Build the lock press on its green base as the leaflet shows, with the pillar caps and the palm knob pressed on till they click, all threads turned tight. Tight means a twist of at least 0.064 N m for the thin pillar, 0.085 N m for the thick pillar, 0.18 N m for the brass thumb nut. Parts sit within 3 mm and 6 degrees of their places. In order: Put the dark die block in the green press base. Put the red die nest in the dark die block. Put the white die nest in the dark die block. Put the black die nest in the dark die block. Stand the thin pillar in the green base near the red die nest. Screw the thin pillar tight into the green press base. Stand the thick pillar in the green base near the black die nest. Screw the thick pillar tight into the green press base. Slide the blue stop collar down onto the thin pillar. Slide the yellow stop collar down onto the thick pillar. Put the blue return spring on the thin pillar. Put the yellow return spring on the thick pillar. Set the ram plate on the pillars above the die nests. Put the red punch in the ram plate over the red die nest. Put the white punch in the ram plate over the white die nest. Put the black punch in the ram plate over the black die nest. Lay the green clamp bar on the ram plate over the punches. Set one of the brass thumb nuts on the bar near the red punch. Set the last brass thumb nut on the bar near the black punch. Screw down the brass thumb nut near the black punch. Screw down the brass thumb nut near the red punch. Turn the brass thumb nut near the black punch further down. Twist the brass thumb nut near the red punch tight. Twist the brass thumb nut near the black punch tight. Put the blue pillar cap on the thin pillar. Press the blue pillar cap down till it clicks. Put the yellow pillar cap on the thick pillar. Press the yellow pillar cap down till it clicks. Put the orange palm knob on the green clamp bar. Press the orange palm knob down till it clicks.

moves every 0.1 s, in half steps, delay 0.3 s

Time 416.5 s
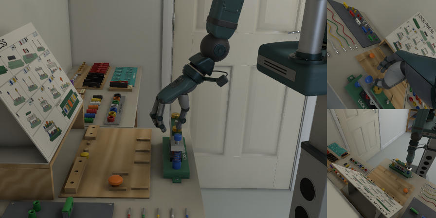C522 R501604477498600503404499473028t515525624i524568625m507568625e558468494

R459510511505496504500
R482506505
R497500503
hold
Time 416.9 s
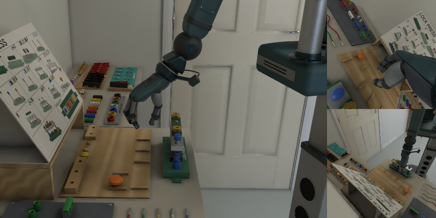C522 R484605482496599510405499469028t515525624i524568625m507568625e552474496

hold
hold
hold
Rt501497501i500506501m499496498
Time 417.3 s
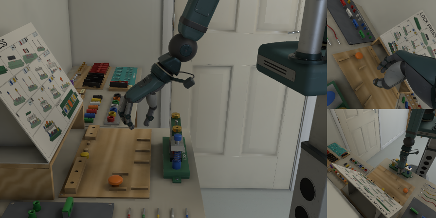C522 R482605483495599511405498468028t515525624i524568625m507568625e551475496

Rt500485502i497518502m498483486
Rt500473501i496530501m499476469
Rt500468498i493530497m500481458
Rt501476497i494520496m501492465
Rm501498482
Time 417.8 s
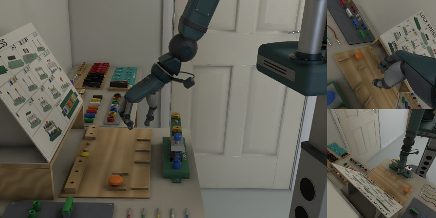C522 R482605483495599511405498468033t515521625i523575627m506562621e551475496

R500500500i498505498m501499494
Rm500500497
R498498499t499505501i499495501
R489492503502498501500t500516501i500487501
